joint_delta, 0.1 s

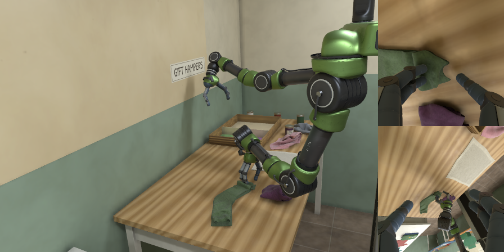R joints 17 74 40 39 -109 150, 714 -335 1133, -42 22 -88, -76 -61 21, 100, tips 0 -59 146, 12 57 147, -12 58 147. L joints -35 16 95 32 -103 108, 451 -85 812, 6 14 -99, -44 -88 -15, 52, tips 0 36 145, 12 -33 147, -12 -33 146. Torso joints 568. Base. Camera 20 1164 1500, 49 -82 -29, -87 -49 -8

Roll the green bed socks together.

R500500500499500500501t500500500i500500500m500500500 L505501504521499503499t500499500i500500500m500500500
